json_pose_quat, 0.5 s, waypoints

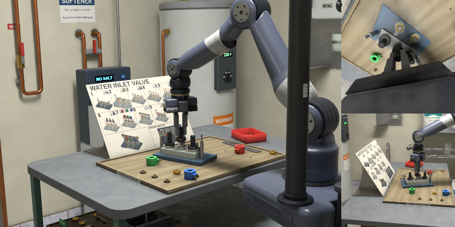R 517 195 113, 0 0 -100, -17 -98 0, 16. Base. Camera -988 910 501, 90 -40 -19, -41 -91 -2
{"arm": {"position": [0.517, 0.195, 0.113], "rotation": [0.001, 0.996, -0.087, 0.001], "gripper": 0.016}, "base": [0.000, 0.000, 0.000]}

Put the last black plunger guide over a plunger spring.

{"arm": {"position": [0.516, 0.195, 0.100], "gripper": 0.008}}
